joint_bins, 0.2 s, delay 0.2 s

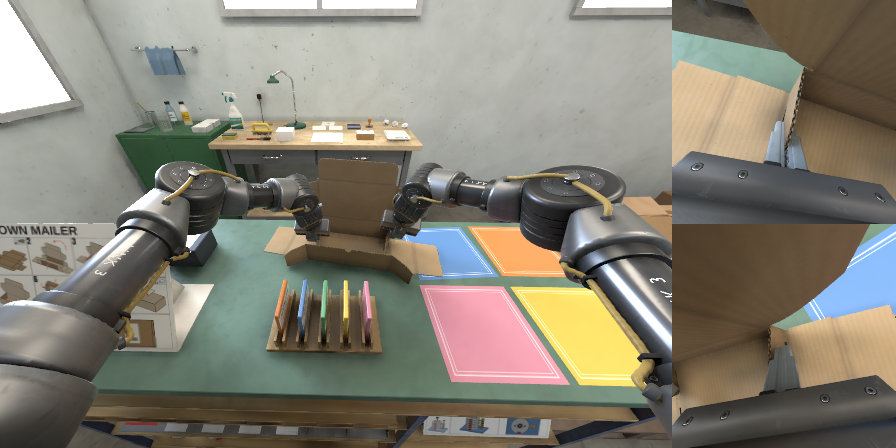R joints 97 10 -114 65 -55 -5 -24, 733 -125 61, 46 6 -89, -12 -98 -13, 0. L joints 94 10 -118 65 -51 -10 -32, 740 143 23, 50 0 -86, 1 -100 1, 2. Torso joints 713. Base. Head 6 38. Camera 132 8 562, 79 8 -61, 10 -99 0

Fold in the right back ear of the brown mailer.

124 115 124 105 134 129 122 0 128 128 128 128 128 128 128 0 128 128 128 128 128 128
